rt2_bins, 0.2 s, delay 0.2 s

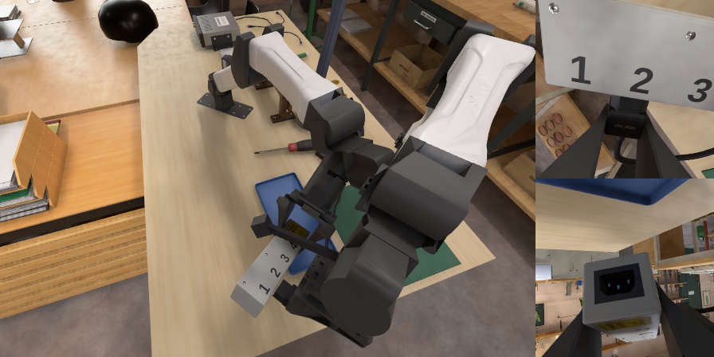R 447 113 100, 84 -19 -51, 15 98 -11, 50. L 544 162 135, 41 -8 -91, -90 12 -42, 29. Camera 617 153 553, -51 -26 -82, -45 89 -1

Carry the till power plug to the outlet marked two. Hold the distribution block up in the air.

0 129 130 128 130 127 128 120 128 125 129 128 127 128 190
